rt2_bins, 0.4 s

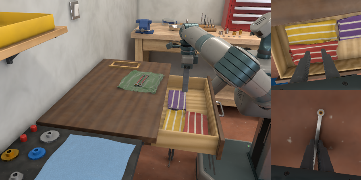R 460 -222 13, 1 8 -100, 99 -11 0, 9. L 427 230 881, -3 2 -100, -1 -100 -2, 30. Base. Camera 461 1190 1333, 19 -88 -45, -98 -21 1

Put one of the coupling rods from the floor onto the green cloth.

0 128 128 137 128 128 128 245 128 128 128 128 128 128 194 128 128 128
